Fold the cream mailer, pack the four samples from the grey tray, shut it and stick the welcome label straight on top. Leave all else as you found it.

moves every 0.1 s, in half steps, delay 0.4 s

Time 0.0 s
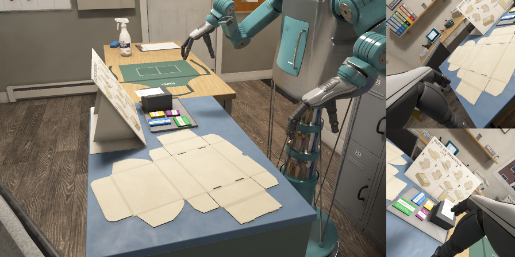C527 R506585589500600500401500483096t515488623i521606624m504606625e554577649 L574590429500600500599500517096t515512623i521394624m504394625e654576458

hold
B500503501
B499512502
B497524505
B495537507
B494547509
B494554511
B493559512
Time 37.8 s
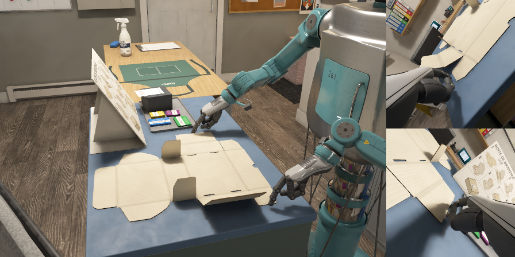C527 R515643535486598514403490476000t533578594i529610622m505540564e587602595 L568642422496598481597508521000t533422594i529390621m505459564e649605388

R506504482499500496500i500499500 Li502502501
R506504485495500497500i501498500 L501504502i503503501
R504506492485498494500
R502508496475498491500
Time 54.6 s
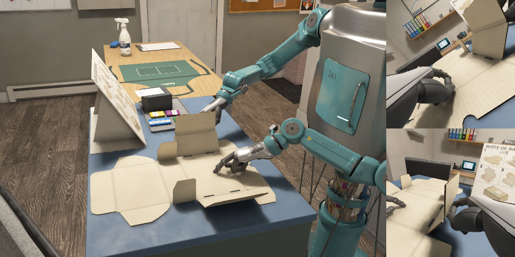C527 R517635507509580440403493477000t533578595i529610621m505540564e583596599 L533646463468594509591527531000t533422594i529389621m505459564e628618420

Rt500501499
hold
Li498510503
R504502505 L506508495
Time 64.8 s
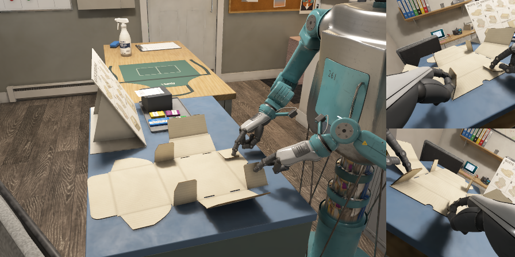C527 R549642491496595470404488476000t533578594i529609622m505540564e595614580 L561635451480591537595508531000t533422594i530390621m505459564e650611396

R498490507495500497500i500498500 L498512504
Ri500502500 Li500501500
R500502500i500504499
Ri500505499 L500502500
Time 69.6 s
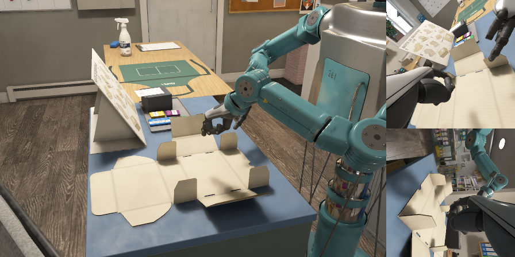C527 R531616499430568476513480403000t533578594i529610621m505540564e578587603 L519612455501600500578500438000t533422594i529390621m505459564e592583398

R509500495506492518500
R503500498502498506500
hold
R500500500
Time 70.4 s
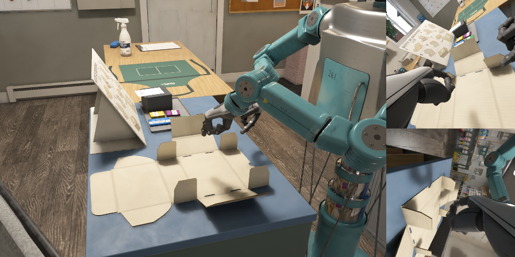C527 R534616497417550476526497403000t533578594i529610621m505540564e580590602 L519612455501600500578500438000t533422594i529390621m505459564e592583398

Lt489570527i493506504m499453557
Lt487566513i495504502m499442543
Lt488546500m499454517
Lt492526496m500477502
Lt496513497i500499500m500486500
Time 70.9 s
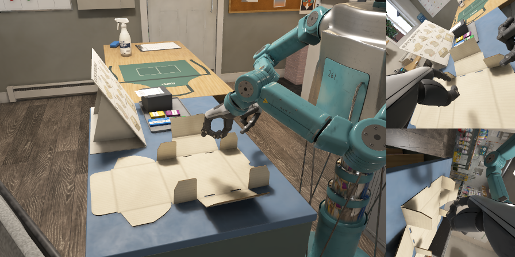C527 R534616497417550476526496403000t533578594i529610621m505540564e580590602 L519612455501600500578500438010t530449619i525391623m505457596e592583398

hold
hold
Rt500500501
Rt499490511i499499501m500499507
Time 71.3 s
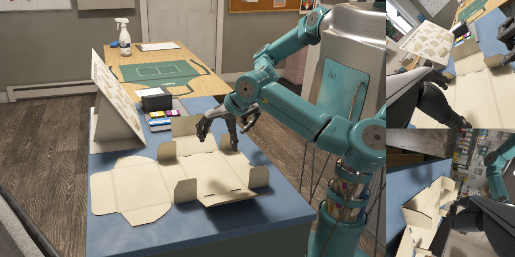C527 R534616497417550476526496403000t533578594i529610621m505540564e580590602 L519612455501600500578500438095t516508624i521395624m504401626e592583398

Rt495463528i496498502m500504532
Rt490435530i494497502m500527553
Rt487426517i494497502m499560551
Rt487447503
Rt491470496m499534507
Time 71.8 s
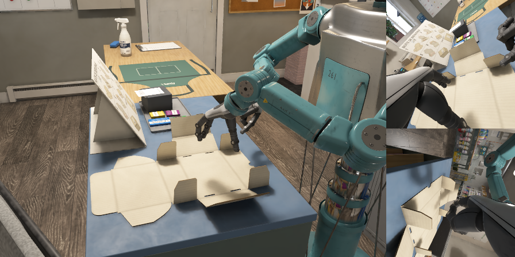C527 R534616497417550476526496403000t533576597i528610621m505539565e580590602 L519612455501600500578500438096t515512623i521394624m504394626e592583398

Rt495487497m500518500
Rm500511499
hold
Rt500504501i500499500m500500499 L500502500
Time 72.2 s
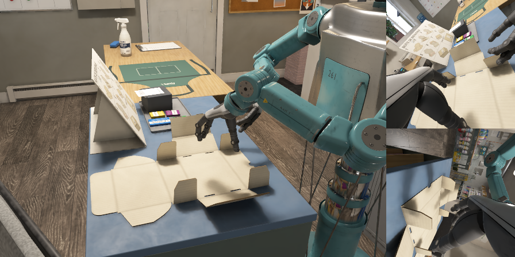C527 R534616497417550476526496403082t520501626i522607624m504588626e580590602 L519612455501600500578500438096t515512623i521394624m504394626e592583398

R500502500t500510501i500493501m500493500 L497514505500502500500
R499504498t500513501i500488501m500488500 L490530513500506500500
R497506500500498500500t500512500i500485501m500488500 L485542520500508500500
R497506500t500511500i500487500m500488500 L485544520500506500500
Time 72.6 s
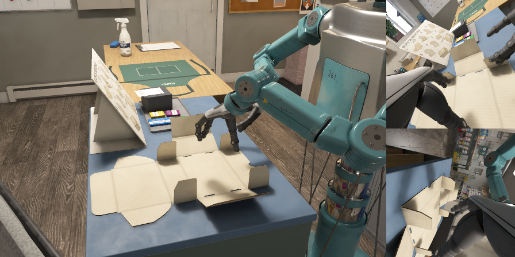C527 R534616497417550476526496403096t515488623i521606624m504606625e580590602 L519612455501600500578500438096t515512623i521394624m504394626e592583398

R498506501t500512500i500488500m500488500 L487546516500506500500
R499504498t500512500i500488500m500488500 L492546512
R499504498t500505500i500495500m500489500 L495546507500502503500
R499504498502498499500t500503500i500495500m500495500 L498546504
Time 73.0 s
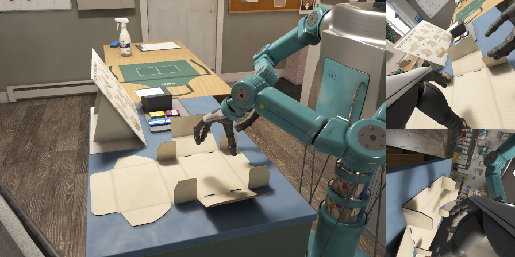C527 R534616497417550476526496404078t515502625i521593625m504595625e580590602 L517617457501600500576499435096t515512623i521394624m504394626e591585401

R500506500t500499500i500499500m500501500 L500542503
R497504500t500507499i500494499m500499499 L500538500
R497506500499500498500t500502500i500499500m500498500 L500532500500500500500
R497504500t500505500i500496500m500497500 L500528500
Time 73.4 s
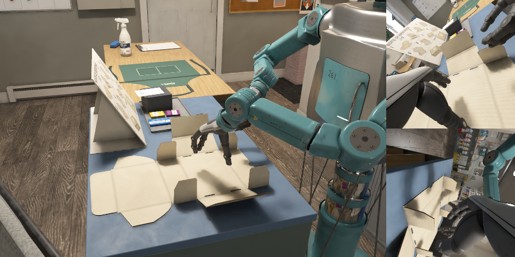C527 R534618497417551475527497404050t515514625i521579625m504579625e580590602 L515628460500600500574500433096t515512623i521394624m504394626e592589405

R498506501t500499500i500501500 L500524500
R498504501i500501500 L500522500
R499504498 L500520500
R499504498502498499500 L500516500
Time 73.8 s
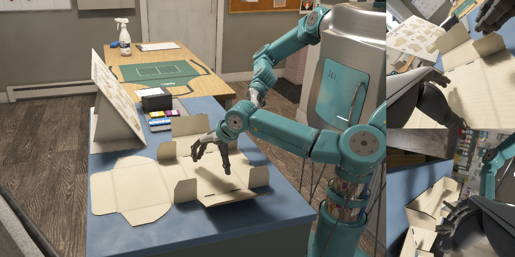C527 R533618496418551475527497404044t515518624i521575625m504578625e579590602 L515635460500600500574500433096t515512623i521394624m504394626e593591406

R499506498 L502518499
R497506500 L502522499m500498500
hold
hold
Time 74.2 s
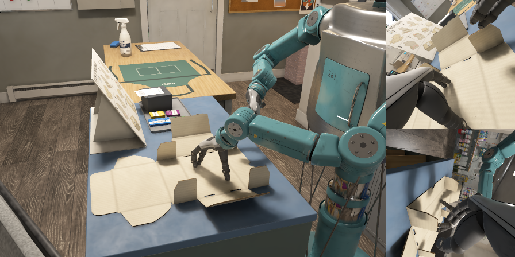C527 R533620496418551475527496404044t515517624i521576625m504577625e579590601 L515639460500600500574501433096t515512623i521394624m504395626e594592407

Lm499497500
Lm499496500
R496502501
Lm499495501
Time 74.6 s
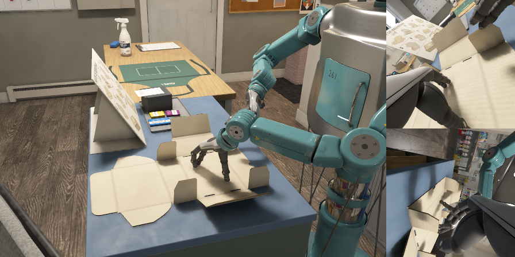C527 R533620496418552474528497404045t515517624i521576625m504577625e579590601 L514640460497600501574503433096t515512623i521394624m505396625e594593407

hold
R497500500
L502520499m499494500
hold
R497502500t500501500i500499500m500499500 Lm499493500
R497518500t500505500i500495500m500495500
R494538499498500501500 Lm499492500
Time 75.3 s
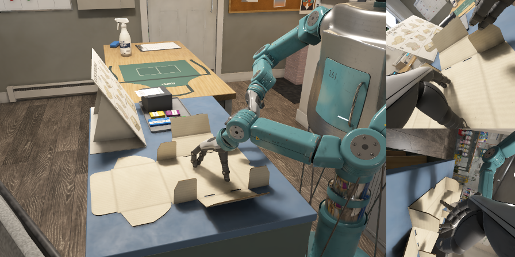C527 R533620496418552475528497404045t515517624i521576625m504577625e579590601 L514640460497600501574503433096t515512623i521394624m504396625e594593407

R494546499t500504500i500495500m500496500
R496542501t500504500i500496500m500496500 Lm499492500
R497530500i500496500m500496500
R497518500t500504500i500496500m500496500
R497508500t500504500i500496500m500496500
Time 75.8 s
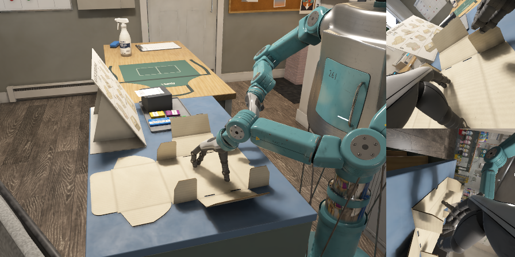C527 R533625496418551474528497404036t515521624i521572625m504572625e581593600 L514640460497600502574503433096t515512623i521394624m504395625e594593407

Rt500504500i500496500m500496500
Rt499504500i500495500m500496500
Rt499504500i500495500m500496500
Rt500504500i500495500m500496500 Lm499496499
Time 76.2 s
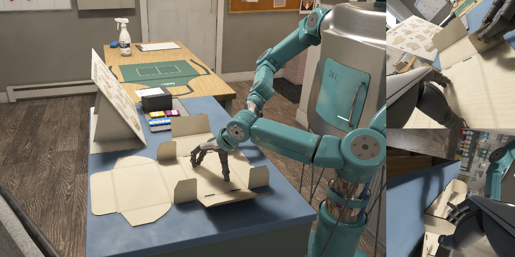C527 R532630496418551474528496404029t516524624i521568625m504568625e583595600 L514640460497600502574503433096t515512623i521394624m504393626e594593407

Rt500504500i500495500m500495500
Rt500504500i500495500m500495500 Lm499497500
Rt500504500i500495500m500495500 Lm499498500
Rt500504500i500495500m500495500
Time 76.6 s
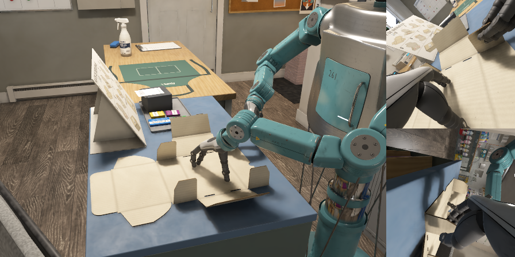C527 R532631496418551474528496404017t515530624i521561625m504562625e583595600 L514640460497600502574503433096t515512623i521394624m504391625e594593407

Rt500505500i500495500m500495500 Lm500499501
Rt500505500i500496500m500495500
Rt500502500m500498500 Lm500500501
Rt501508497i499494497m500498498
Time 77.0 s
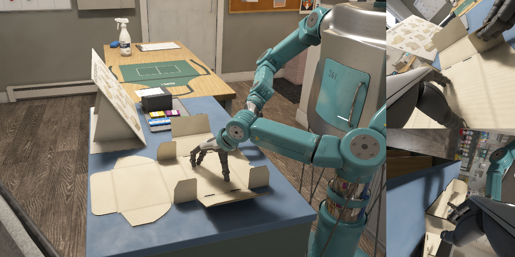C527 R532631496418551474528496404008t515534624i521556626m504557625e583595600 L514640461498600501574503433096t515513623i521394624m504391625e594593407

Rt502516494i499490495m500496497 Lm500500501
R492496499503500490500t502521491i499488494m500494496 Lm500501501
R482488496507498477500t502519492
R475484497511498469500t502519492i499487495m501493497
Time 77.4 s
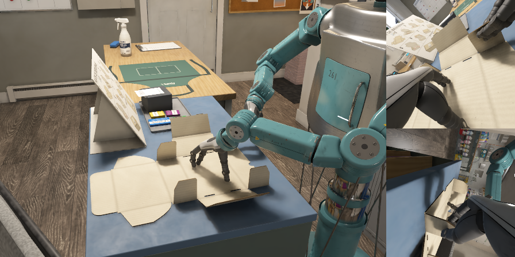C527 R532630496418551474528496404001t515537625i521551626m504553626e583595600 L514640461497600501574503433096t515513623i521394624m504391625e594593407

R472484497511500466500 Lm500502501
R471486495511500466500 Lt500498500
R468488495513500464500 Lm501503502
R468488495513500464500 Lt499499500m501504502
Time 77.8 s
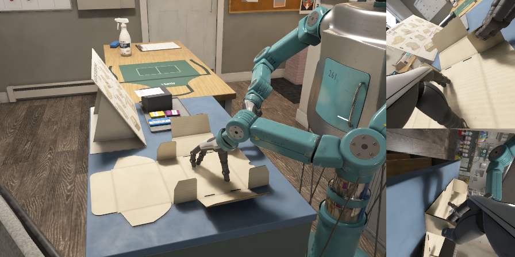C527 R531630496422558475528496404000t515539624i521551625m504553625e578592600 L514640461497600501574503433096t515513623i521394624m504392625e594593407

R468490495511500466500 Lm502506502
R467492493510500464500
R465496492510500464500e456472461 Lm503507502
R466498489511500466500 Lm503508502
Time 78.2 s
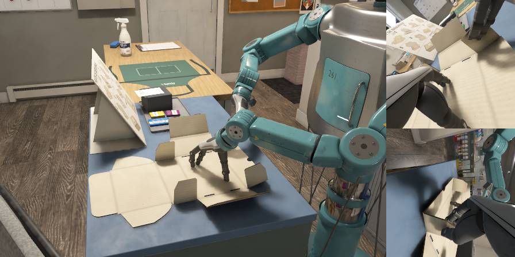C527 R526628496441579482527498404000t517538624i524550625m505552625e563580595 L514640461498600501574503433096t516512623i521394624m502390625e594593407

R466502489511500466500 Lt499499500m504509502
R466506489511500466500 Lm504510502
R467508490511500466500 Lt499498500
R468512492513500464500 Lm504511502
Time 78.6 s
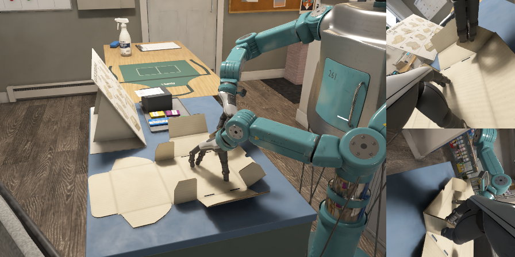C527 R522627495460591487527498404000t517538624i524550625m505552625e556575590 L514640461497600501575503433096t516512623i521394624m502390625e594593407

R468514492513500464500 Lt499497500
R470518491512500467500 Lt499496501m503512502
R471520492512500467500 Lt499495501
R474522493511500466500t501520492i495487494 Lm502512502
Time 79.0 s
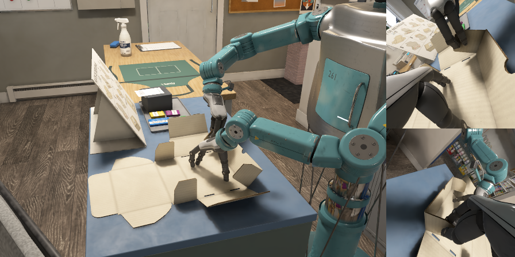C527 R517628493484598494527499404000t517538624i524550625m505552625e550574580 L514640461497600501575503434096t516512623i521394624m503390625e594593407

R474526493511500466500 Lm502512502
R478524495510500474500 Lm502513502
R485520494508500481500
R486518496506500488500 Lm501512502
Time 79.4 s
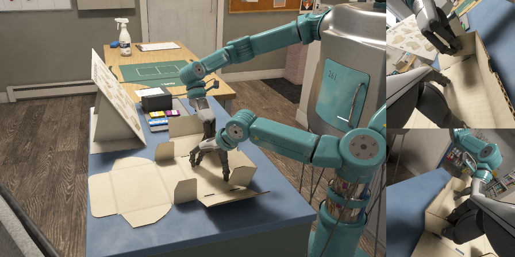C527 R512630492508600502527500404000t517538624i524550625m505552625e545574565 L514640461498600501575503433096t515511622i521394624m505391625e594593407

R492516496505500491500e514478392 Lm501512502
R499512498503500495500e514482420
R502508499503500498500e507492464 Lt500496501m500512502
hold
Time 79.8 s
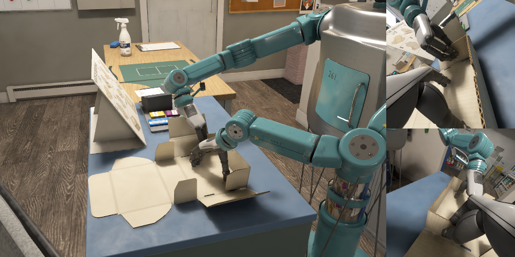C527 R509633491530595508527500404000t515539624i517550625m505552625e544572540 L514640461498600501574503433096t515511623i521394624m505393625e594593407

hold
hold
Rt501519492 Lm500511503
Lt501496501
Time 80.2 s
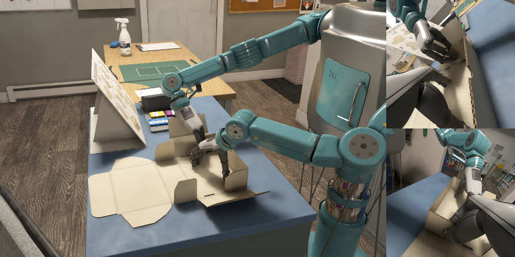C527 R509634490533594510527500404000t515539624i517550625m505552625e546569531 L514640461498600501574503433096t515510623i521394624m505394625e594593408

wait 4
Lt501497501
Lm500510501
L509492493497492492500
L513448490497478492500
L511418494501466494500t501502500m500505501e495478478
L508420501502462493500t500505499m500493499
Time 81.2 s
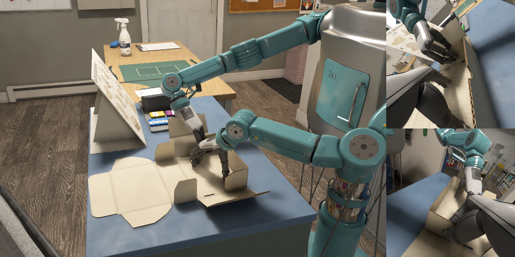C527 R509634491533594510527501404000t515538624i517550625m505552625e546569530 L514639461497600501574503433096t515510623i521394624m504394626e594593407

L507446509505462491500m500491498
Rt500519493i503485494 L504470515507464489500m500492499
L504484518508464488500m500496499
L505492519510464487500
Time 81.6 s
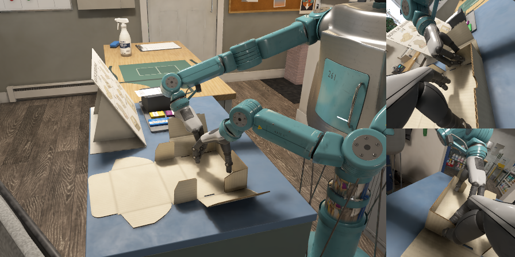C527 R509634490533594510527501404000t515538624i517550625m505552625e546569530 L516631460500600501582501443094t516508624i521394624m504403627e594591404

L506496521512464486500
L505498522512464486500
L503498520510464487500
L503498520510464487500
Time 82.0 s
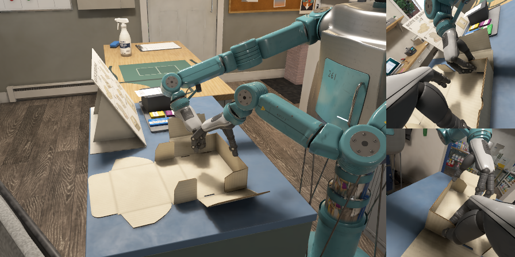C527 R509634491533594510527501404000t514538624i517550625m505552625e546569530 L518622462506600507594496467096t516512623i521394624m504394625e592590406

L506496521510464487500
L505496519510464487500
L505498519510466487500
L506500521510466487500
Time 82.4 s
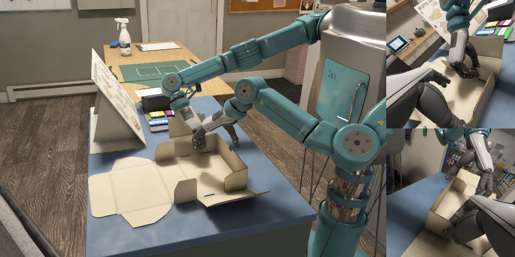C527 R509634490533594510527501404000t514538624i517550625m505552625e546569530 L519621467513598517599488492096t516512623i521394624m504393625e591592411

L505504519511464489500
L503508520511464489500
L501528514507470489500
L497552510505480493500
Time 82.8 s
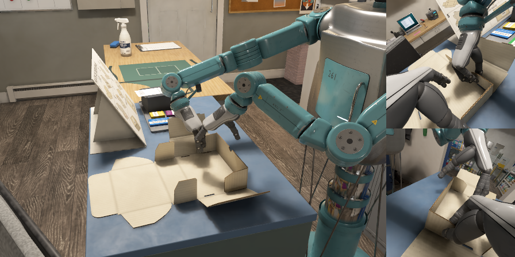C527 R509634490533594510526501404000t514538624i517550625m505552625e546569530 L520620472516594530596477519096t516512623i521394624m504393625e590594419

L494562502
Rt499520492i503486493 L493556498502498499500
L493544498
L497534500
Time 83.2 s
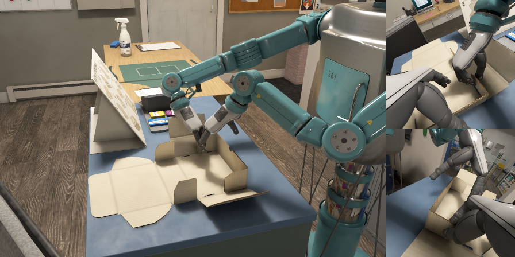C527 R509634490533594510526501404000t514538624i517550625m505552625e546569530 L521623476516591539588469537096t516512623i521394624m504393625e590596423

L500524500
L503522500500500497500
Lm499496501
Lm499494501
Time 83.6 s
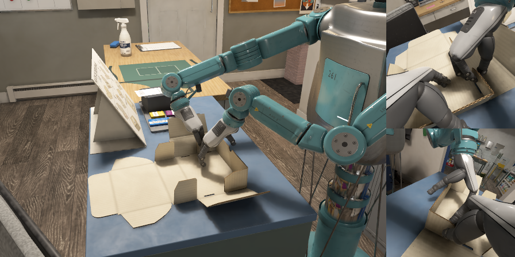C527 R509634490533594510527501404000t514538624i517550625m505552625e546569530 L520633476515590541586467540096t516512623i521394624m504394625e593599425

hold
Lm498492501
Rt500519493 Lt500498501m498497502
Rt500509497i502492497m500497499 Lt499495501i500505501m499501501
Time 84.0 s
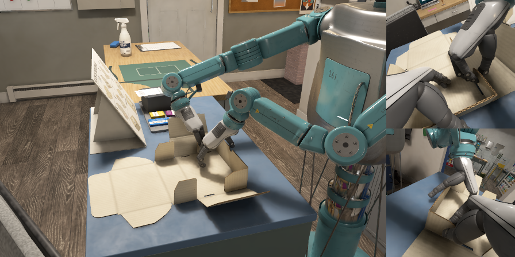C527 R509634490533594510527501404000t514538624i517550625m505552625e546569530 L519634476513591540586470541096t516512623i521394624m505398624e593599425

Rt500499500i500501500m500501500 Lm500502500
Lt500496501m500501500
Rt500499500i499502500m500502500 Li500501500m499501501
Rt500499500i499502500m500502500
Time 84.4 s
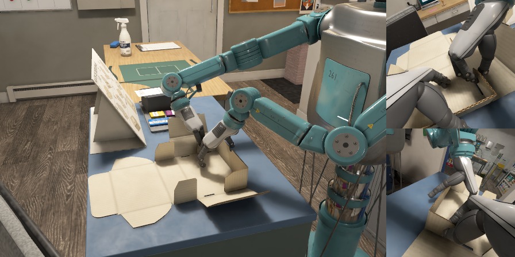C527 R509634490533594510526501404000t514538624i517550625m505552625e546569530 L519634476512591540586471541096t515510623i521396625m505398625e593599425

Rt500497500i499504500m500504500 Lm498501502
Rt501490500i500512501m500508500
Rt501486500i501515501m500513501 Lm498502503
Rt501483500i501516500m500516500 L504516502
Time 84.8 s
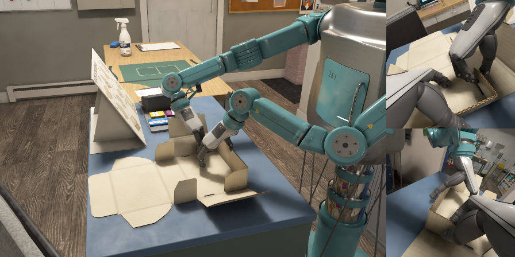C527 R509634491533594510527501404003t514536624i517553625m505554625e546569530 L519635476512591540586470541094t515508624i521400625m505399624e593599425

Rt500489500i503514500m499510500 Lt500497501
Ri503510500m499509500
Ri503506500
Lm498502502
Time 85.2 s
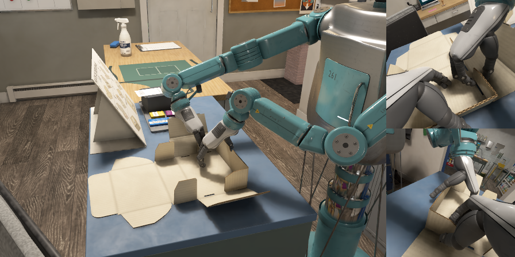C527 R509635491533594510527501404025t515525624i517564625m505565626e546569530 L519634476512591540586471541094t515508624i521400625m505399624e593599425

Lt500496501
Rt501500500
hold
hold
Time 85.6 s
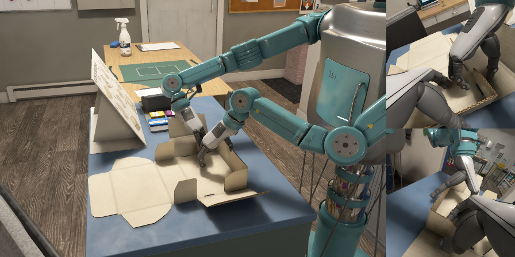C527 R509635491533594510527501404045t515517624i521576625m504576626e546569530 L519634476512591540586471541094t515508624i521400625m504399625e593599425

hold
R494480499e490498533 Lt501497501
R493446498
R492424499498500504500
R478428495492500516500
R463444486490500526500 Lt501498501i500502501m499501501
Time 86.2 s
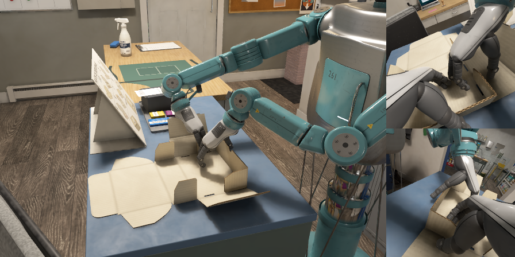C527 R509633490533594511527501404046t515516624i521577625m504577626e545569532 L519634476512591540587471541093t515507625i521400625m504399625e593599425

R454466480488498533500 Lt500495501i500504501m500502500
R452484482487498536500 Lt500491502i500506501m500503500
R451492483486498537500 Lt500489503i500505501
R450494481487498538500
